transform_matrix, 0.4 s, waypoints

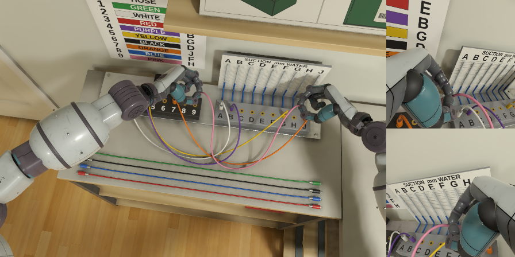R 938 -254 171, -1 76 -65, 100 2 0, 0, tips 22 49 134, 28 65 136, 9 56 79. L 931 51 171, 0 -74 -67, -100 -1 1, 0, tips 23 -49 134, 28 -65 136, 9 -56 79. Base. Camera 478 -9 1094, 34 6 -94, 16 -99 -1
right matrix: -0.013 1.000 -0.014 0.938 0.647 0.019 0.763 -0.254 0.763 0.001 -0.647 0.171; gripper: 0.000; thumb: 0.022 0.049 0.134; index: 0.028 0.065 0.136; middle: 0.009 0.056 0.079
left matrix: 0.020 -1.000 0.002 0.931 -0.673 -0.015 -0.739 0.051 0.739 0.013 -0.674 0.171; gripper: 0.000; thumb: 0.023 -0.049 0.134; index: 0.028 -0.065 0.136; middle: 0.009 -0.056 0.079
base: 0.000 0.000 0.000

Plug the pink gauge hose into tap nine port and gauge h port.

right matrix: -0.003 1.000 -0.011 0.941 0.534 0.011 0.845 -0.251 0.845 -0.004 -0.534 0.143; thumb: 0.027 0.070 0.121; index: 0.032 0.045 0.121
left matrix: 0.010 -1.000 0.011 0.936 -0.570 -0.015 -0.821 0.045 0.821 0.002 -0.570 0.141; thumb: 0.027 -0.070 0.121; index: 0.032 -0.046 0.123; middle: 0.009 -0.056 0.078
